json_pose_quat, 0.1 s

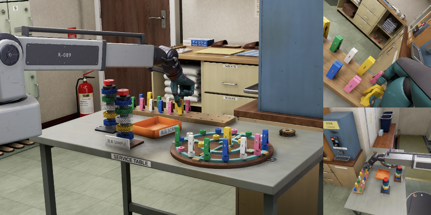R 824 128 69, 0 0 -100, 96 29 0, 0, tips 13 38 121, 18 65 122, 6 33 81, -8 30 73, -17 31 63. Base. Camera -477 -1365 542, 61 75 -24, 77 -63 -3
{"arm": {"position": [0.824, 0.128, 0.069], "rotation": [0.002, 0.594, 0.805, 0.000], "gripper": 0.000, "thumb": [0.013, 0.038, 0.121], "index": [0.018, 0.065, 0.122], "middle": [0.006, 0.033, 0.081], "ring": [-0.008, 0.030, 0.073], "little": [-0.017, 0.031, 0.063]}, "base": [0.000, 0.000, 0.000]}

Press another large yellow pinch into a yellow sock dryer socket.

{"arm": {"position": [0.824, 0.128, 0.070], "thumb": [0.019, 0.062, 0.109], "index": [0.019, 0.039, 0.113], "middle": [0.007, 0.032, 0.077], "ring": [-0.008, 0.029, 0.069], "little": [-0.016, 0.031, 0.059]}}
